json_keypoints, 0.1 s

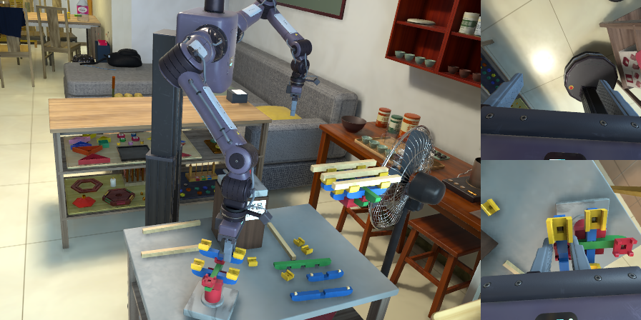R 267 -640 148, 0 1 -100, -12 -99 0, 25. L 398 331 290, 0 0 -100, 0 -100 0, 110. Base. Camera 357 -1580 854, -8 91 -41, 99 14 10
{"right": {"points": [267.7, -641.1, 268.5, 269.9, -618.2, 148.6, 264.7, -662.7, 148.4]}, "left": {"points": [398.2, 330.6, 409.9, 397.9, 265.6, 289.9, 398.0, 395.6, 289.9]}, "base": [0.0, 0.0, 0.000]}

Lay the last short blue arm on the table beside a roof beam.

{"right": {"points": [268.8, -640.9, 293.2, 271.8, -615.6, 173.3, 266.4, -666.0, 173.2]}, "left": {"points": [398.2, 330.8, 409.9, 398.0, 265.6, 290.1, 398.0, 395.6, 289.8]}}
